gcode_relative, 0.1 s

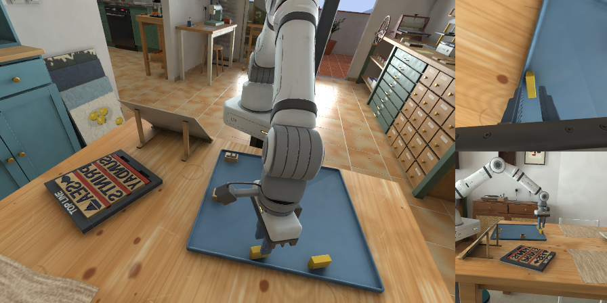R 609 328 65, 0 0 -100, -68 -73 0, 23. Base. Camera 865 386 460, -68 -43 -59, -58 81 8

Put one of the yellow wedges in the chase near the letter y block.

G91 G1 X0.1 Y0.8 Z-6.1
